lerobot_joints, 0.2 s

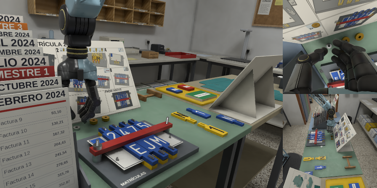R joints -43 59 -26 82 31 46 102, 756 342 58, 0 -1 -100, -10 -99 1, 11, tips 0 -19 176, 30 16 178, 0 16 179, -30 16 178. Torso joints 625. Base. Camera 97 511 335, 82 -49 -29, -49 -87 9
{"j1.pos": -42.6, "j2.pos": 59.1, "j3.pos": -26.1, "j4.pos": 82.3, "j5.pos": 30.9, "j6.pos": 46.2, "j7.pos": 101.7, "grip.pos": 7, "thumb_x.pos": 0.0, "thumb_y.pos": -18.6, "thumb_z.pos": 176.0, "index_x.pos": 30.3, "index_y.pos": 16.3, "index_z.pos": 178.3, "middle_x.pos": 0.0, "middle_y.pos": 16.0, "middle_z.pos": 178.5, "ring_x.pos": -30.3, "ring_y.pos": 16.1, "ring_z.pos": 178.2, "t1.pos": 625.2, "forward.pos": 0.0, "left.pos": 0.0, "turn_left.pos": 0.0}

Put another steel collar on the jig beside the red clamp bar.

{"j1.pos": -42.5, "j2.pos": 59.4, "j3.pos": -25.9, "j4.pos": 82.3, "j5.pos": 31.1, "j6.pos": 45.7, "j7.pos": 101.6, "grip.pos": 8, "thumb_x.pos": 0.0, "thumb_y.pos": -18.2, "thumb_z.pos": 175.9, "index_x.pos": 30.3, "index_y.pos": 16.4, "index_z.pos": 178.2, "middle_x.pos": 0.0, "middle_y.pos": 16.1, "middle_z.pos": 178.5, "ring_x.pos": -30.3, "ring_y.pos": 15.8, "ring_z.pos": 178.1, "t1.pos": 625.1, "forward.pos": 0.0, "left.pos": 0.0, "turn_left.pos": 0.0}
